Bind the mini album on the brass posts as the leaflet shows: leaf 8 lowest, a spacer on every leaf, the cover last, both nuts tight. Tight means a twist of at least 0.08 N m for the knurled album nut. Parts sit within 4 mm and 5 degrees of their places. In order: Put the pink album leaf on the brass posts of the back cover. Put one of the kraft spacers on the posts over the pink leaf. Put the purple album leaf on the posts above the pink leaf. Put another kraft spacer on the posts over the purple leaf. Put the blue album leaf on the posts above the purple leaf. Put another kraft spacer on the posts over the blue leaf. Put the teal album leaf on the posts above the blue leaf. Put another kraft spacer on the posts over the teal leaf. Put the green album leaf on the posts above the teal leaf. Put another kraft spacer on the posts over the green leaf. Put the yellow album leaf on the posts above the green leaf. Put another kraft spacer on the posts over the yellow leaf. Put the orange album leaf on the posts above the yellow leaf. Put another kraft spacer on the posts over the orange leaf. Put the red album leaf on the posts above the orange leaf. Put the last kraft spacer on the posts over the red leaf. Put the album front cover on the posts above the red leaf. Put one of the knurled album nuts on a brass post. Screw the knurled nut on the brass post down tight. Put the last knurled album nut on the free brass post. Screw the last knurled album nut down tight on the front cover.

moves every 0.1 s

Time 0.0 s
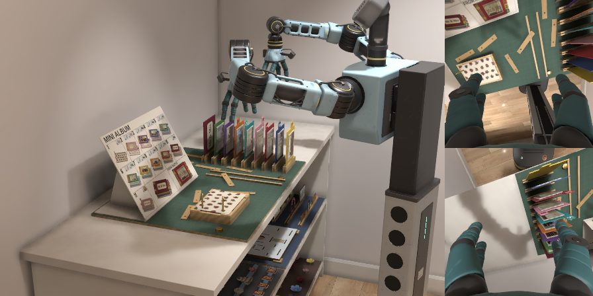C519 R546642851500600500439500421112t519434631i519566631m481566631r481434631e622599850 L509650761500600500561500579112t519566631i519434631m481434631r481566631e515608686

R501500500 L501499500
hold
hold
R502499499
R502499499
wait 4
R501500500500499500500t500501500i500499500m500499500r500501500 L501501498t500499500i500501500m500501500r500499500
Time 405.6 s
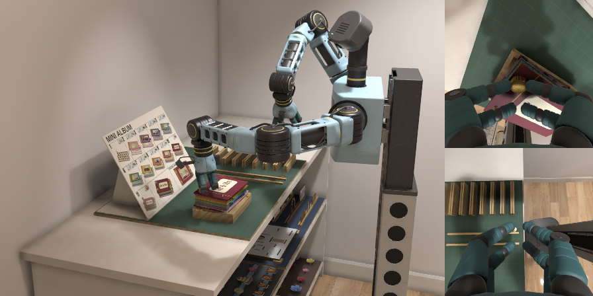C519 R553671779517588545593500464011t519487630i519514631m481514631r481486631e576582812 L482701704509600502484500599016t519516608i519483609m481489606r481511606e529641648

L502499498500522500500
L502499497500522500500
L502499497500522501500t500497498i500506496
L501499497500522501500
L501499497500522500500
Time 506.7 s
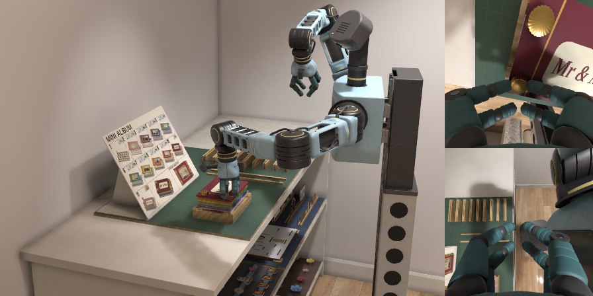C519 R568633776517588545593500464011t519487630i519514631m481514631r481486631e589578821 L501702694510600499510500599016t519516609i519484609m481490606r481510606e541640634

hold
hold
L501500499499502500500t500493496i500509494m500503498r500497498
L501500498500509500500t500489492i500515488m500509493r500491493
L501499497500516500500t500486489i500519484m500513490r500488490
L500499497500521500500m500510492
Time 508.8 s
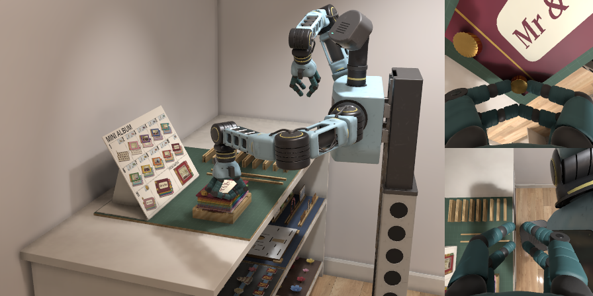C519 R568633776517588545593500464011t519487630i519514631m481514631r481486631e589578821 L498703690504599490593500538014t519515608i519485608m481495604r481505603e541641634

hold
hold
L501499500501500500500
L500499500501505500500
L500498500501512500500e500495499
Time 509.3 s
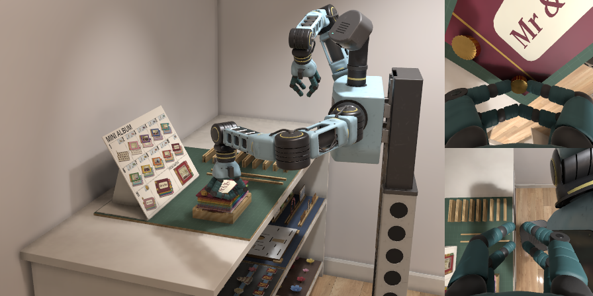C519 R568633776517588545593500464011t519487630i519514631m481514631r481486631e589578821 L498703690503599490594500533014t519515608i519485608m481495604r481505603e541641634

L499498500500517500500
L498498500500519500500
L498498500500520500500
L498498500501520500500
L498499500501520500500i500519486r500492493
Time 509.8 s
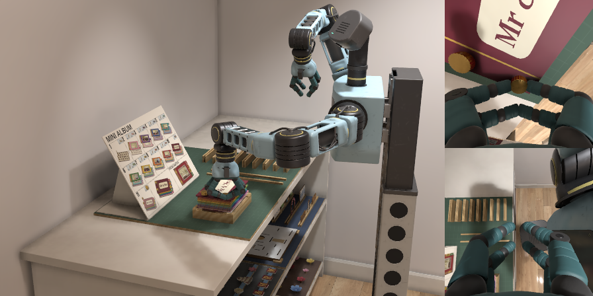C519 R568633776517588545593500464011t519487630i519514631m481514631r481486631e589578821 L496703690501600490600500505014t519515608i519485608m481495604r481505603e541640634

L498499501500520500500t500489492i500515490m500505496r500495496
L498499501500520500500t500488492i500516489m500506496
L498499501500520500500t500487491i500517488m500507495r500494495
L499499501500515500500t500486489i500519485m500509493r500492493
Li500520484m500509492r500491492
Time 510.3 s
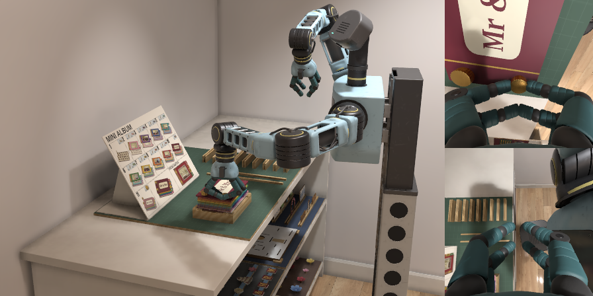C519 R568633776517588545593500464011t519487630i519514631m481514631r481486631e589578821 L495703690498599490598500479014t519515608i519485609m481495604r481505604e541640634

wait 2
Lr500491493
hold
L501498501500503500500
L500498501500509500500
L499498501500515500500
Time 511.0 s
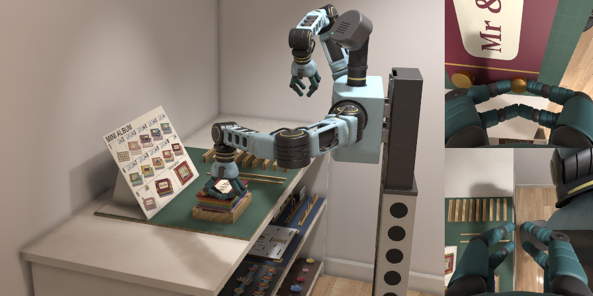C519 R568633776517588545593500464011t519487630i519514631m481514631r481486631e589578821 L495703690497599490596500472014t519515608i519485609m481495604r481505603e541640634

L499499502500519500500
L499499502500517500500
L500499501500511499500
L501498501500506499500
hold
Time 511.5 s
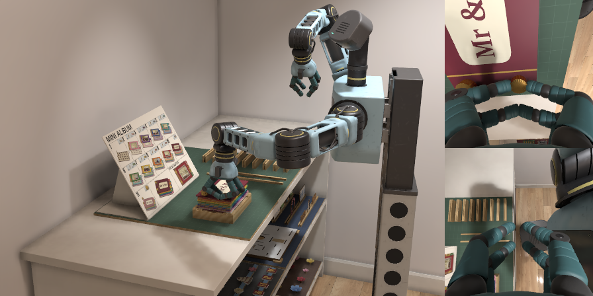C519 R568633776517588545593500464011t519487630i519514631m481514631r481486631e589578821 L494703690496600491590500456014t519515608i519485609m481495604r481505603e541640634

hold
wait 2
L501499501
L500499501500505500500
L500499501500510500500
L499499502500514500500
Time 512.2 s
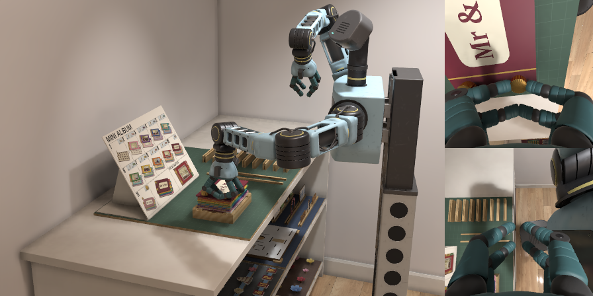C519 R568633776517588545593500464011t519487630i519514631m481514631r481486631e589578821 L494702691495600492587500450014t519515608i519485609m481495604r481505603e541640634

L499499502500515500500
L500499502500512500500
hold
hold
hold
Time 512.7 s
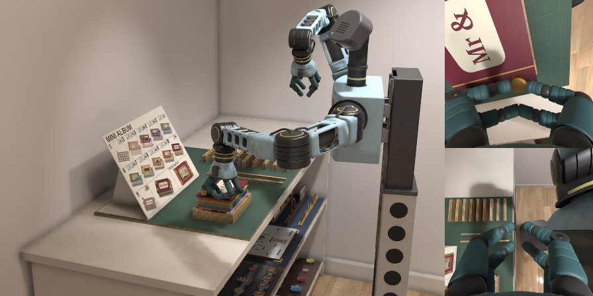C519 R567633776517588545593500464011t519487630i519514631m481514631r481486631e589578821 L493703691495600492580500440014t519515608i519485609m481495604r481505603e541640634

hold
hold
L501498502500504501500
L501498502500508501500
hold
hold
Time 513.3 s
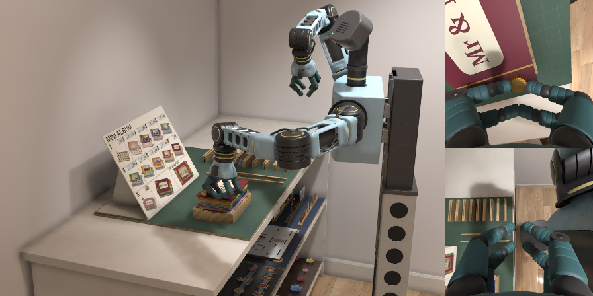C519 R568633776517588545593500464011t519487630i519514631m481514631r481486631e589578821 L493702691493600493576501435014t519515608i519485609m481495604r481505603e542640634

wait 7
Lt500489492i500516488m500507494r500493494
Lt500496497i500506496m500502498r500498498
Lt500501500i500499500m500499500r500501500
Lt500503500i500497500m500497500r500503500
Lt500505500i500495500m500495500r500505500
L501500501t500508500i500494499m500488502r500512502
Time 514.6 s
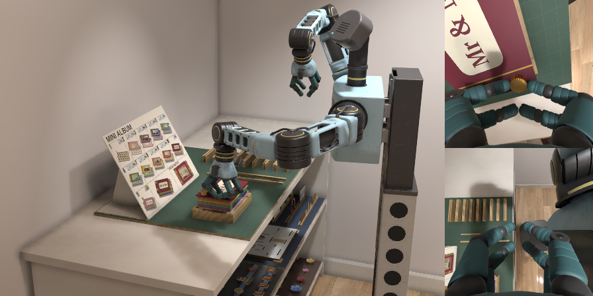C519 R568633776517588545593500464011t519487630i519514631m481514631r481486631e589578821 L493702691493600493576501434023t519519608i519480609m481491604r481509604e542640634

Lt500506501i500494499m500488504r500512504
Lt500501501i500495499m500490504r500510504
L501499500499498500500t500501501i500494500m500492503r500508503
L503495499500487500500i500498501
L505490498500473500500i500500501r500504501
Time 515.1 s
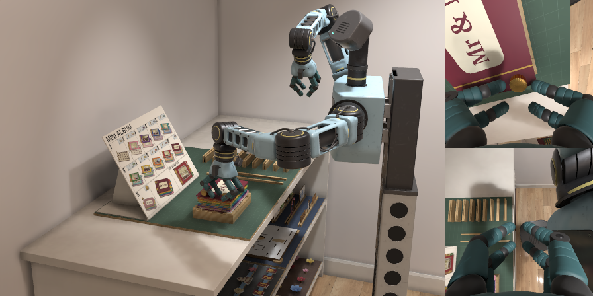C519 R568633776517588545593500464011t519487630i519514631m481514631r481486631e589578821 L493702691494600492580500441032t519524609i519475609m481477609r481522608e541640634

L507483498500457500500
Re499500499 L510478498500445500500i500501500e499492501
L511474500500438500500
L512472501500435500500
L511471503500434499500
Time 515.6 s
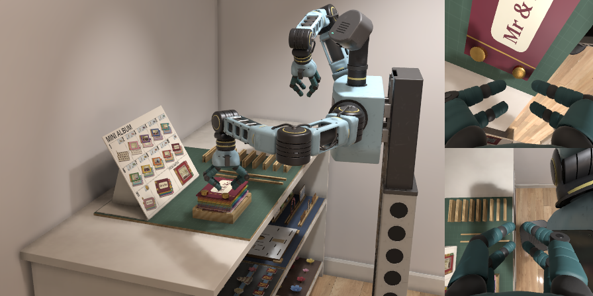C519 R568633776517588545593500464011t519487630i519514631m481514631r481486631e589578821 L497692690501600491598500520032t519524609i519476609m481476609r481524609e542638634

L511469504500434499500
L510469506500434499500
L509470508500434499500e498489503
L507471510499434499500
L505473511499434500500
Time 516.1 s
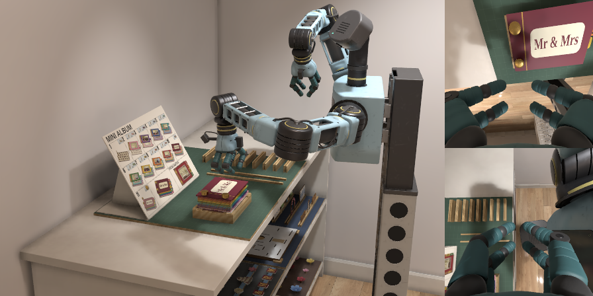C519 R568633776517588545593500464011t519487630i519514631m481514631r481486631e589578821 L501679693509600497538500592032t519524609i519476609m481476609r481524609e541634634

L503475511499434500500
L501478511500434500500
L499481511500434500500
L498485511500436500500
L497489509500443500500e500493501
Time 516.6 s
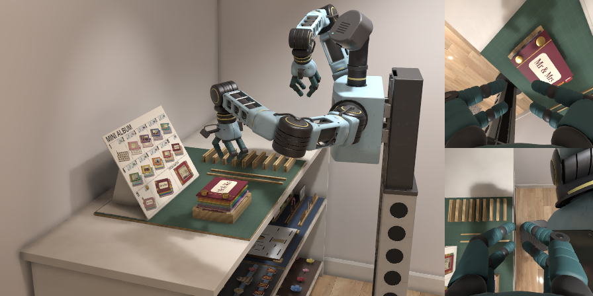C519 R568633776517588545593500464011t519487630i519514631m481514631r481486631e589578821 L500671698508600505446500584032t519524609i519476609m481476609r481524609e541632635

L497493507500454500500
L498496504500470500500
hold
hold
hold
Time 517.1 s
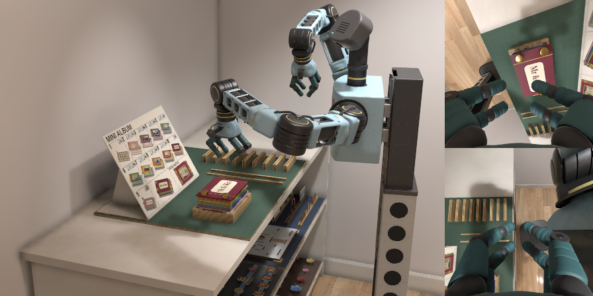C519 R568633776517588545593500464011t519487630i519514631m481514631r481486631e589577821 L499670699506600508421500561032t519524609i519476609m481476609r481524609e541630635

hold
hold
hold
hold
hold
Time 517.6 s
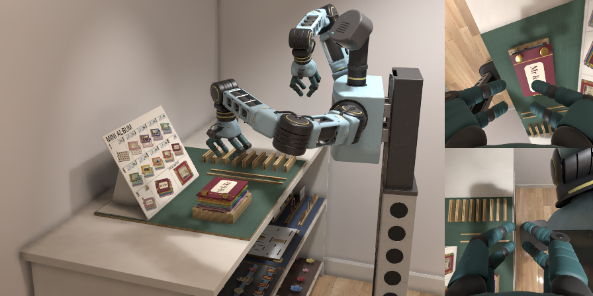C519 R568633776517588545593500464011t519487630i519514631m481514631r481486631e589577821 L499670699506600508421500561032t519524609i519476609m481476609r481524609e541630635

hold
hold
hold
hold
hold
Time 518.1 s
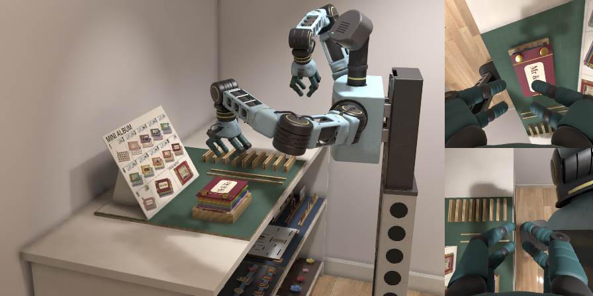C519 R568633776517588545593500464011t519487630i519514631m481514631r481486631e589577821 L499670699506600508421500561032t519524609i519476609m481476609r481524609e541630635

done
